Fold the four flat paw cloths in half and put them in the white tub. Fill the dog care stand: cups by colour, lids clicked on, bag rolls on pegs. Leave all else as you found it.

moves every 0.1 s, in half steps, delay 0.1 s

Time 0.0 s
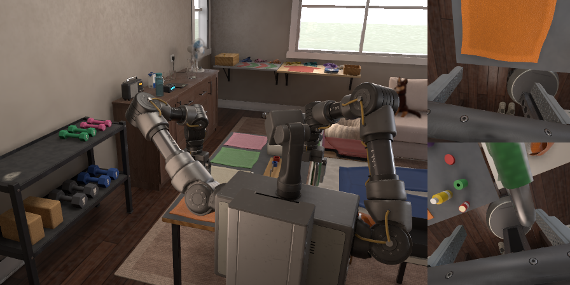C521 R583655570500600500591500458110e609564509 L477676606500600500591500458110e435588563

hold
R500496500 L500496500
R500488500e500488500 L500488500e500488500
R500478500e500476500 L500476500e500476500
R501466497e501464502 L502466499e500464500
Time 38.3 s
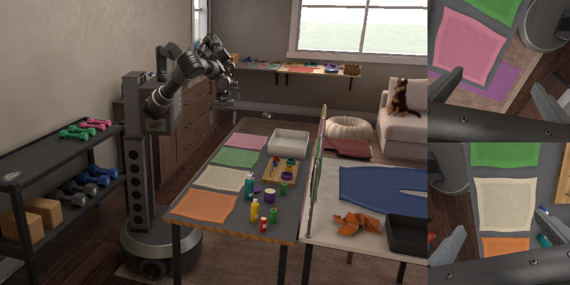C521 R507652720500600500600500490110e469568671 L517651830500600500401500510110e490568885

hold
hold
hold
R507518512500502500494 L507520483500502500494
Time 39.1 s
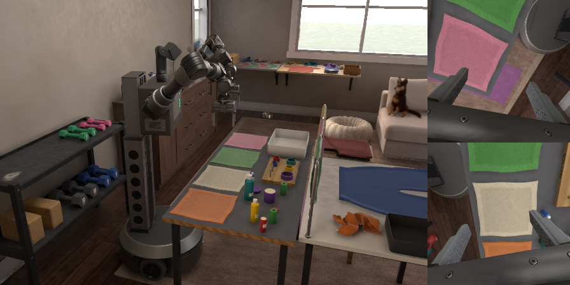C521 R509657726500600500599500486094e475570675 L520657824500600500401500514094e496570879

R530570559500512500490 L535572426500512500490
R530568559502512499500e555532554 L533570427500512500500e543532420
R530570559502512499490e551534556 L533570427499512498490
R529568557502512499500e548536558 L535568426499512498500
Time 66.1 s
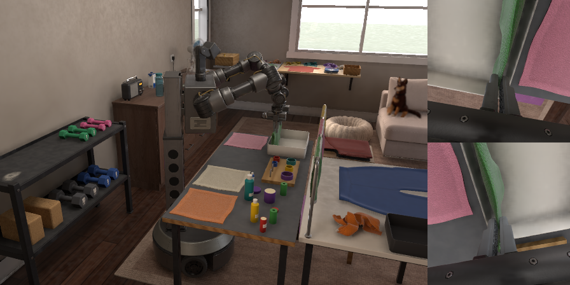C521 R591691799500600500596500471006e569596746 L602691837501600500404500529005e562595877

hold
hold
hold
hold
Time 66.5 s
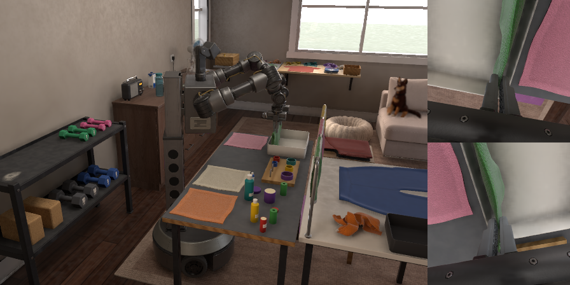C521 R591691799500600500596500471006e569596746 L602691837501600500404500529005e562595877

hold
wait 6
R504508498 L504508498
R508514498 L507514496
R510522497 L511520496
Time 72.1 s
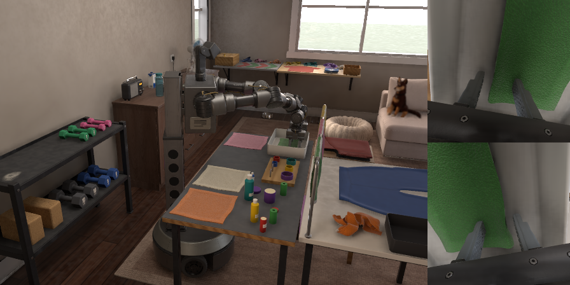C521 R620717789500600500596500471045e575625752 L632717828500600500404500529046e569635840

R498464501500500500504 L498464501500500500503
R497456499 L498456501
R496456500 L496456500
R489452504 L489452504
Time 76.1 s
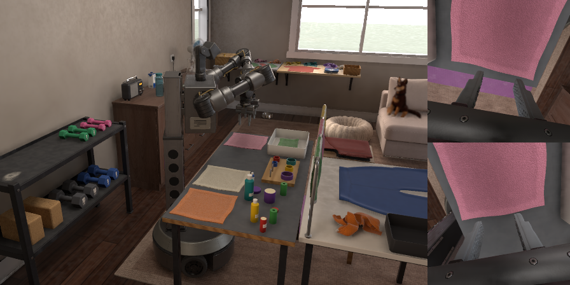C521 R543687820500600500596500471049e564598766 L555687858500600500404500529049e545595913

R502564499500502500500 L502566499
R500574500 L502574499500502500500
R497576499 L502576499
R497576499500502500500e505544513 L501576497e523548492
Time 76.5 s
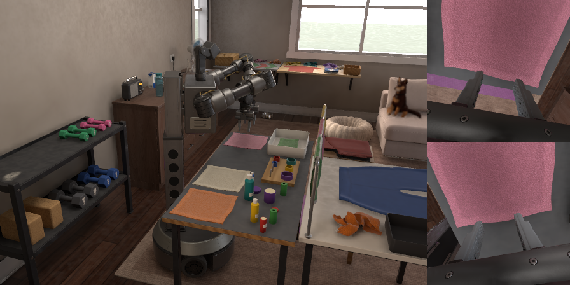C521 R544699820500600500595500470049e566607769 L555699858500600500404500530049e550604912

R499576498e505542513 L501576497500502500500e519548492
R502566499 L502566499e514542497
R500548500 L500548500e508530498
R500532500 L500532500e504516500
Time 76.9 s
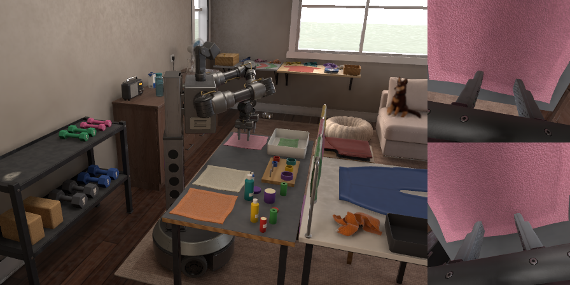C521 R543714820500600500595500469049e567617772 L556714858499600500405499531049e555616910

R497522499 L497522499e503508496
R499516498 L499516498
R500516500 L500514500
R500514500 L500512500
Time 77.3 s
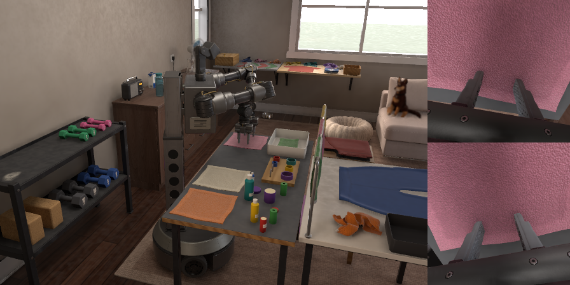C521 R543719820500600500595500469049e567621772 L556719858500600500405500531049e556620910

R500512500 L500512500
R500508500 L500510500
R500508500 L500508500
hold
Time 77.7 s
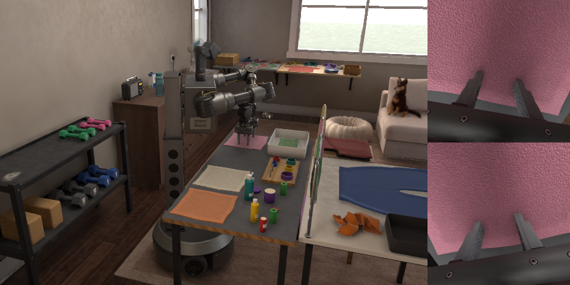C521 R543721820500600500595500469049e567623773 L556721858500600500405500531049e556622910

L500506500
hold
hold
R500506500500500500496 L500506500500500500497
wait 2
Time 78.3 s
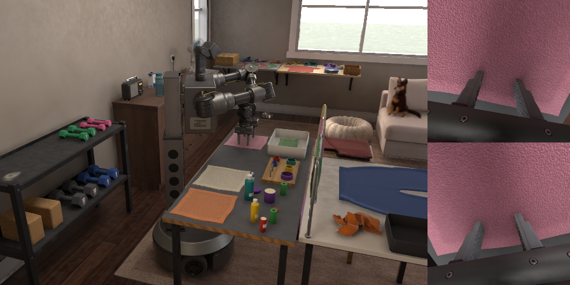C521 R543721820500600500595500469047e567623773 L556721858500600500405500531047e556622910

hold
R502504499500500500495 L502506499500500500494
hold
hold
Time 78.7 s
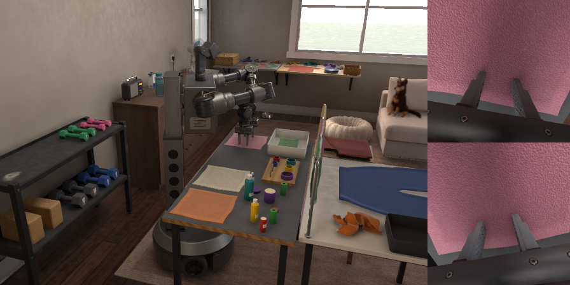C521 R543721820500600500595500469042e567623773 L556721858500600500405500531042e556622910

R500506500
R500506500500500500495 L500506500500500500495
hold
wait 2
R502506499500500500495 L500506500498500501495
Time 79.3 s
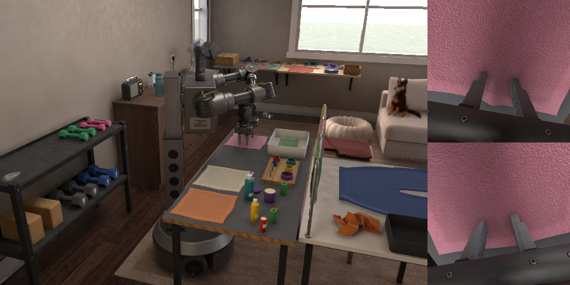C521 R543721820500600500595500469038e567623773 L556721858500600500405500531038e556622910

hold
L500506500500500500500
hold
R502506499500502500495 L500506500500500500495
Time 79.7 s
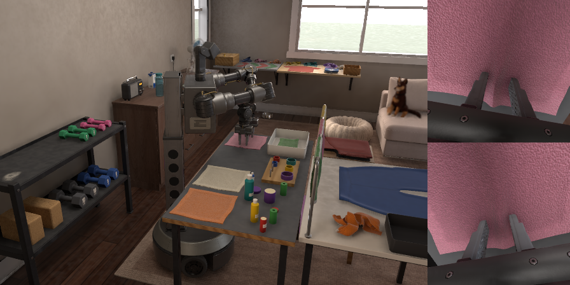C521 R543721820500600500595500469034e567623773 L556721858500600500405500531034e556622910

hold
R500506500500500500500
hold
R502506499500500500495 L502506499500500500495
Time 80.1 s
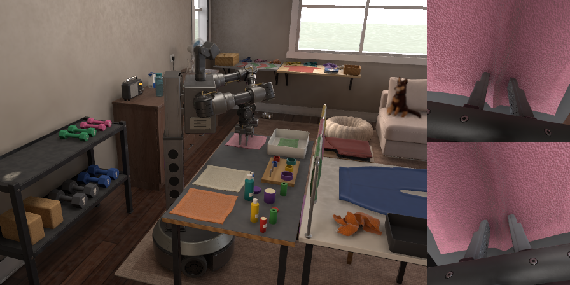C521 R543721820500600500595500469030e568623773 L555721858500600500405500531030e556622910

hold
hold
hold
R502506499500500500495 L500506500500500500495
hold
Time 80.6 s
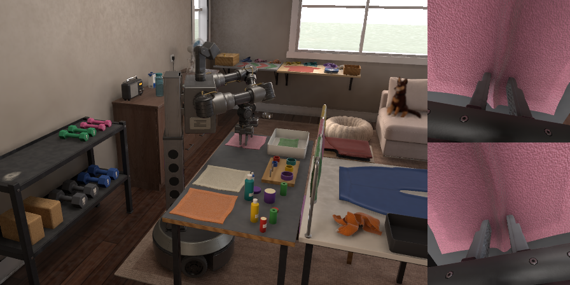C521 R543721820500600500595500469026e568623773 L556721858500600500405500531026e556622910

hold
hold
R500506500500500500495 L500508500500500500495
hold
hold
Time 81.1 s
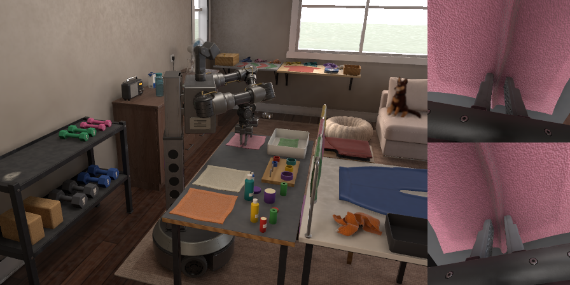C521 R543721820500600500595500469019e568623773 L555721858500600500405500531019e556622910

hold
R502506499498500501495 L501506502500500500494
hold
hold
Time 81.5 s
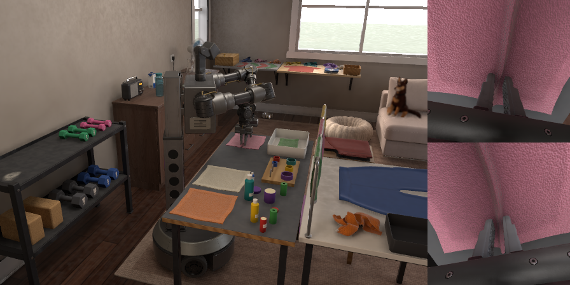C521 R543721820500600500595500469015e568623773 L555721858500600500405500531014e556622910

hold
R502506499500500500493 L503508501500500500493
R502506499500500500493 L503508501500500500493
hold
hold
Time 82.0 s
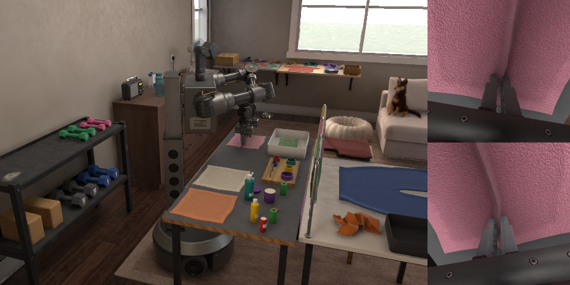C521 R543721820500600500595500469007e568623773 L556721858500600500405500531007e556622910

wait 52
R500494500 L498494501
R500480500 L498480501
R500464500 L500466500
R497454499 L500456500
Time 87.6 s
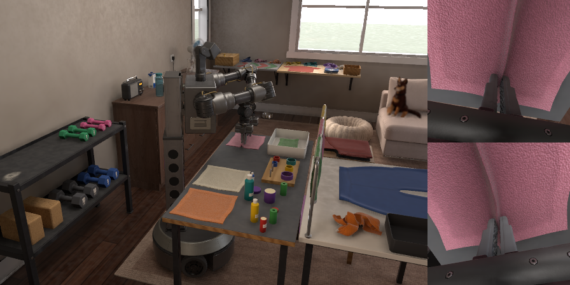C521 R543718820500600500595500469006e568621772 L556718858500600500405500531006e556620910

R499450498 L500450500
R500452500 L500450500
R500450500 L500450500
R500450500e492448490 L500450500e481444503
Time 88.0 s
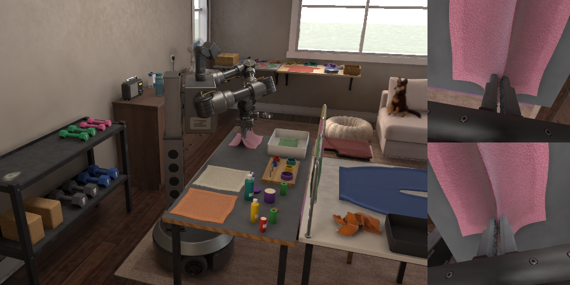C521 R543707820500600500595500469006e567614770 L556707858500600500405500531006e553612911

R499450498e492448489 L500450500
R499450498e491452487 L499450498
R502452499e491456487 L499452498
R504452500 L504450500
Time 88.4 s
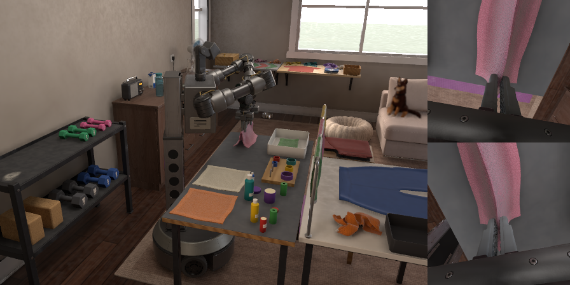C521 R543697820500600500595500469006e566605768 L556697857500600500405500531006e550603912

R513452495 L515450494
R524452489 L524452489
R531452485 L529454486
R531454485 L532454487
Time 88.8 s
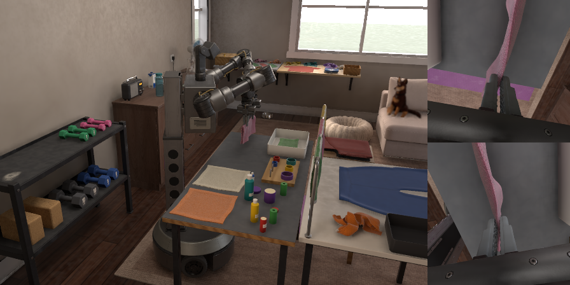C521 R547686818500600500595500469006e565598764 L559686856500600500405500531006e547596912

R532456487 L534456486
R534458486 L534458486
R541470482e488458470 L541470482
R548480479e485454469 L548480479
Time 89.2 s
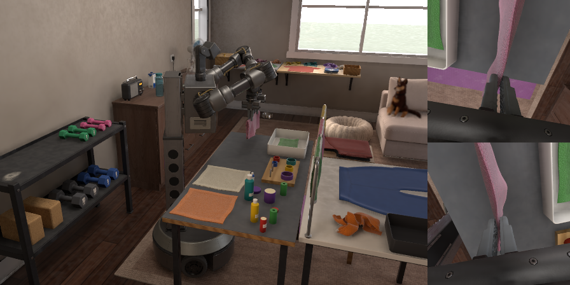C521 R553677816500600500595500469006e564592758 L566677854500600500405500531006e545590909

R551484477e488464470 L552486478
R551484477 L552486478
R552486478 L549486478e509482463
R549488478 L548488479e511482462
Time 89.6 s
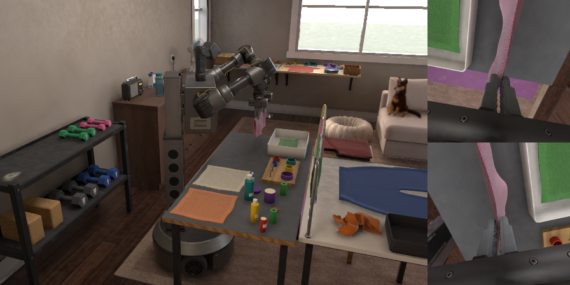C521 R564673811500600500595500469006e563586752 L576673849500600500405500531006e548588902

R545496478 L544494480500498500500
R541502480499498498500 L541502482
R540506481 L538506482
R538506482 L538506482
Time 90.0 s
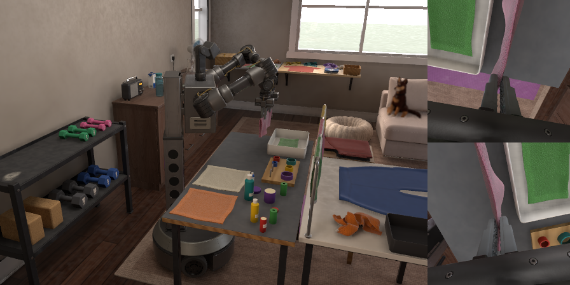C521 R573672807500600500595500470006e564585748 L585672845499600500405499530006e552587895

R538506482 L538506482
R538506482 L536506483
R538506482 L536506483
R538506482 L536506483
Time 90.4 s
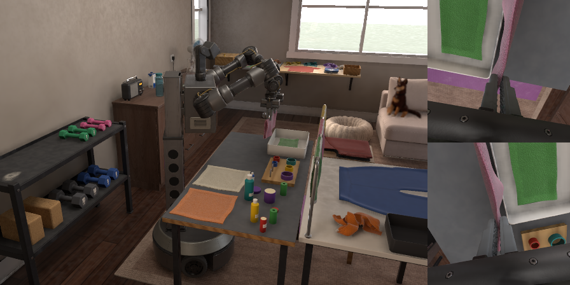C521 R581672803500600500595500470006e565586746 L593673841499600500405499530006e555588889

R538504482500498500500 L538506482
R536508483 L534508484
R523522488 L523522488499498498500
R509538495e506512499 L509538495
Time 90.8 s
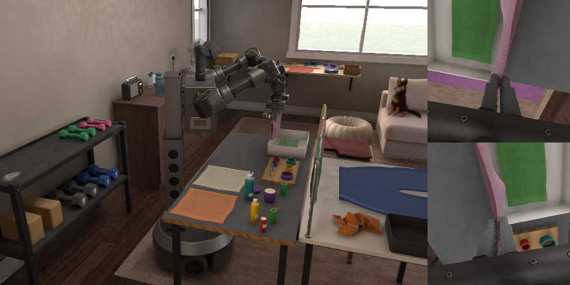C521 R589674799500600500596500471006e566588744 L600674838499600500405500530006e558590882

R500548500e507518501 L501548502
R498550501e509520500 L499550503
R498550501 L500550500502500499500
R499548498 L499546498
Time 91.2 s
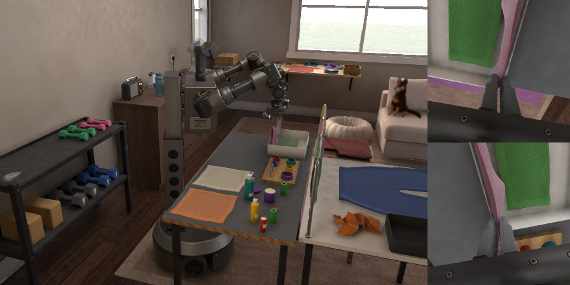C521 R589683799500600500596500471006e568593744 L601683838500600499404500529006e561596882

R500540500e512528498 L499540498e505512497
R500528500e509520495 L500530500e502506499
R500516500 L498516501
L498506501
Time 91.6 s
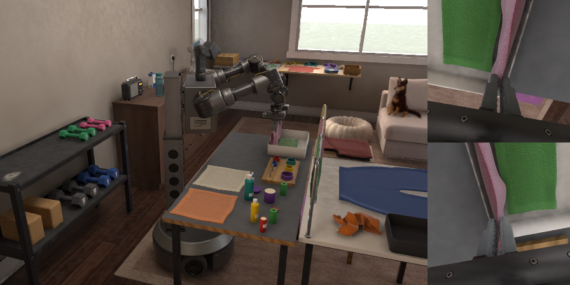C521 R589690799500600500596500471006e571599745 L601690837500600500404500529006e563600881

hold
hold
hold
hold
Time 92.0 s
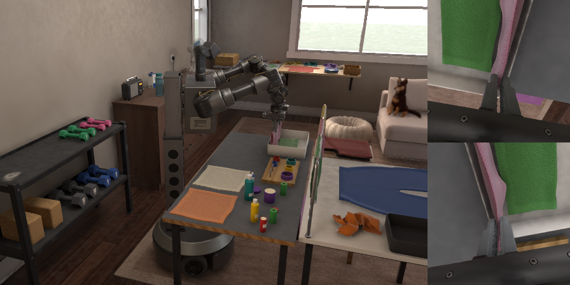C521 R589690799500600500596500471006e571599745 L601690837500600500404500529006e563600881

hold
hold
hold
hold
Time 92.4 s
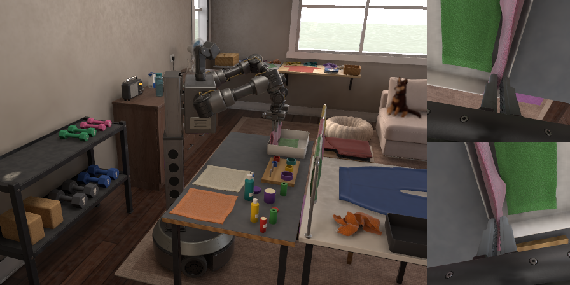C521 R589690799500600500596500471006e571599745 L601690837500600500404500529006e563600881

hold
R502508499 L502508499
R504516498 L504516500
R508524498 L508524498
R510526497 L510526497
R513524495 L515524494
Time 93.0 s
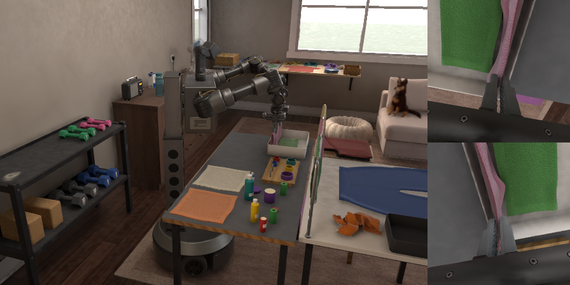C521 R590693799500600500596500471006e572601745 L602693837500600500404500529006e564602880

R519518492 L519518494
R523516492 L523516492
R525514491 L523514492
R526514493 L526514493
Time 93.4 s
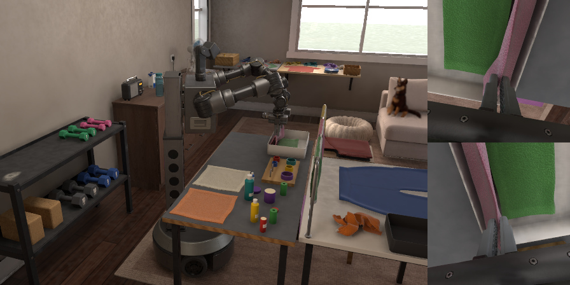C521 R594696798500600500596500471006e573604745 L605696836500600500404500529006e565605877

R526512493 L526512493
R523512492 L525512491
R525512491 L525512491
R523516492 L523514492
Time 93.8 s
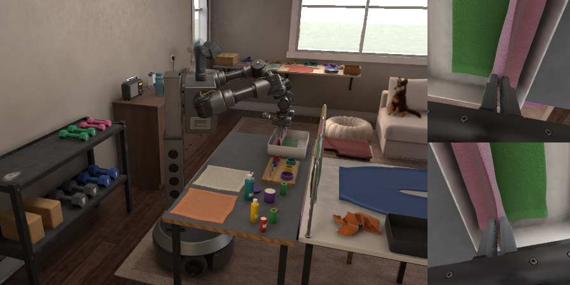C521 R599699796500600500596500471006e573606745 L611699834500600500404500529006e567608872

R523516492 L523516492
R523516492 L523518492
R523516492 L523518492
R523518492 L523518492
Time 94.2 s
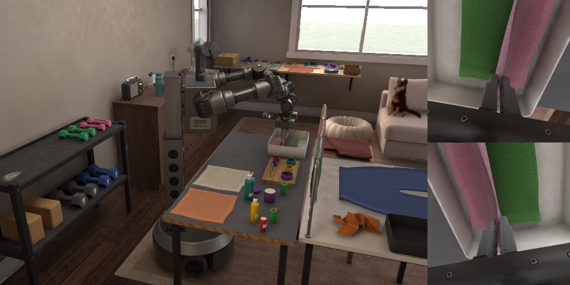C521 R604701795500600500596500471006e574609746 L615702833500600500404500529006e568611867

R523518492 L522518495
R521520493 L521518493
R519520494 L521520493
R519520494 L519522494
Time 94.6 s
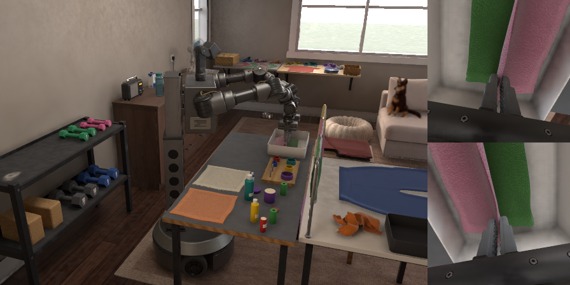C521 R608705793500600500596500471006e574612747 L620705831500600500404500529006e569615862

R521520493 L519522494
R521522493 L521520493
R519522494 L519522494
R519522492 L519522494
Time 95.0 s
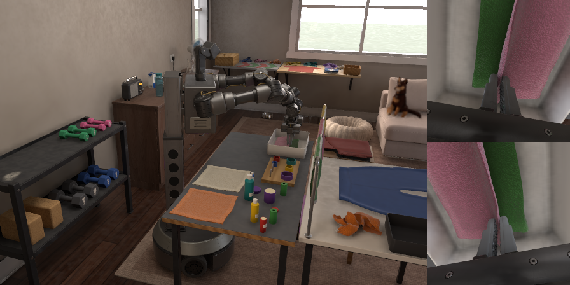C521 R613709792500600500596500471006e575616748 L624709830500600500404500529006e570620856

R519520492 L519520494
R516516496 L516516496
R511514496 L511512496
L506508499
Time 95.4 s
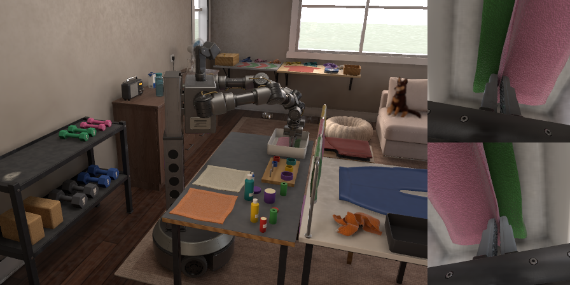C521 R616713791500600500596500471006e575620750 L628712829500600500404500529006e570626849

hold
hold
L500502500
R500502500
hold
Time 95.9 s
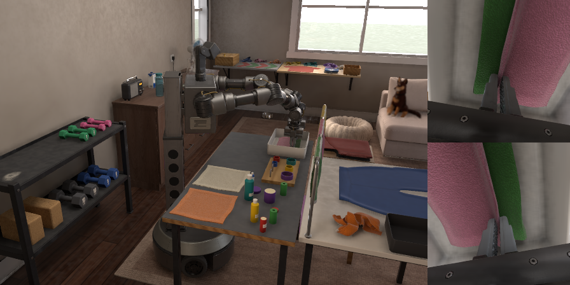C521 R617713790500600500596500471006e575620750 L629713829500600500404500529006e570627848

hold
R500502500500500500510 L500502500500500500510
hold
hold
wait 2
